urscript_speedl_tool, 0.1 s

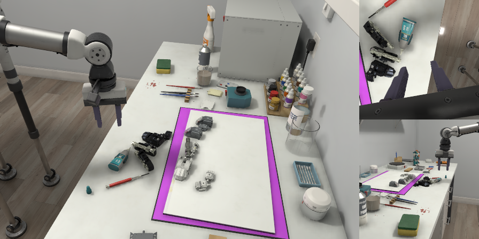R -187 503 655, 1 100 -1, -99 1 -16, 45. Camera 611, 2 60 80, 100 -3 0

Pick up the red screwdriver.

speedl(in_tool([0.220, -0.044, 0.057, 0.00, 0.00, 1.80]), a=5)
rq_move(151)
